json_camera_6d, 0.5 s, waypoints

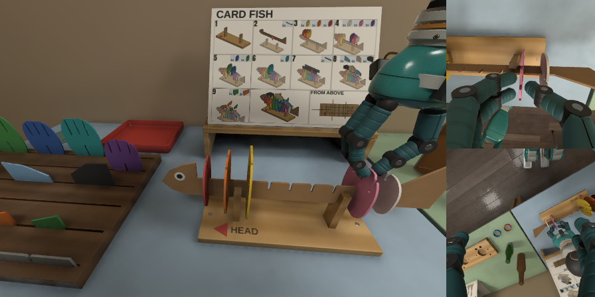R 276 -163 -120, 0 85 53, -85 -28 45, 126, tips 0 -75 146, 12 74 147, -12 74 147. L 212 22 258, -7 86 51, 99 12 -7, 10, tips 0 14 145, 12 -13 146, -12 -13 147. Base. Head 32 32. Camera 283, 0 -85 -53
{"right": {"position": [0.276, -0.163, -0.120], "rotation": [-0.526, 0.455, -0.719, -0.851, -0.278, 0.446], "gripper": 0.126, "thumb": [0.000, -0.075, 0.146], "index": [0.012, 0.074, 0.147], "middle": [-0.012, 0.074, 0.147]}, "left": {"position": [0.212, 0.022, 0.258], "rotation": [0.121, -0.502, 0.857, 0.990, 0.118, -0.070], "gripper": 0.010, "thumb": [0.000, 0.014, 0.145], "index": [0.012, -0.013, 0.146], "middle": [-0.012, -0.013, 0.147]}, "base": [0.000, 0.000, 0.000], "head": [0.552, 0.560]}

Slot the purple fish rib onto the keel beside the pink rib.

{"right": {"position": [0.276, -0.163, -0.120], "rotation": [-0.526, 0.455, -0.719, -0.851, -0.278, 0.446], "gripper": 0.126, "thumb": [0.000, -0.075, 0.146], "index": [0.012, 0.074, 0.147], "middle": [-0.012, 0.074, 0.147]}, "left": {"position": [0.157, -0.011, 0.258], "rotation": [-0.075, -0.507, 0.859, 0.995, 0.013, 0.094], "gripper": 0.010, "thumb": [0.000, 0.013, 0.145], "index": [0.012, -0.013, 0.146], "middle": [-0.012, -0.013, 0.147]}, "base": [0.000, 0.000, 0.000], "head": [0.550, 0.558]}
